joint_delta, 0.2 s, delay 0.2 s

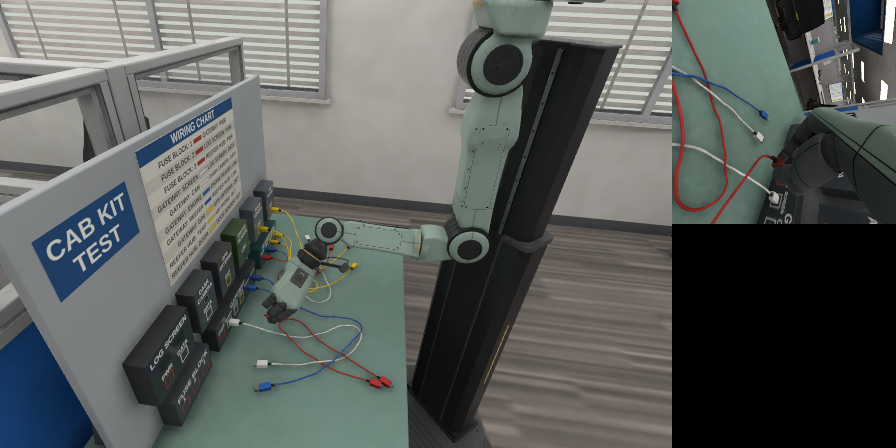R joints 37 -11 106 37 -62 -103, 489 -175 111, 40 -40 -82, 69 72 -1, 0, tips 20 43 148, 21 70 151, 9 54 76, -13 52 67. Torso joints 832. Base. Camera 738 468 816, -47 -70 -53, -84 54 4

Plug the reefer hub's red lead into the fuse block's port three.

R382586374469587557499t506536483i508460479m500500500r500500500 B500500500
